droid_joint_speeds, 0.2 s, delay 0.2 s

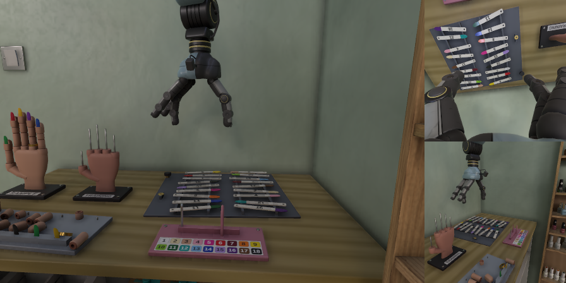R joints 53 39 14 92 -11 50 -99, 584 -494 219, -1 1 -100, 43 90 0, 132, tips 0 -80 177, 30 124 157, 0 75 179, -30 124 157. Torso joints 541. Base. Camera -134 -397 284, 97 -18 -18, -18 -98 0

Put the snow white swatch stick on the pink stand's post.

[-0.31, 0.19, -0.43, -0.16, 0.41, -0.02, 1.51, 0.13, 0.000, -0.046, -0.013, 0.000, 0.022, -0.012, 0.000, 0.088, -0.019, 0.000, 0.022, -0.012, 0.000, 0.000, 0.000, 0.00]
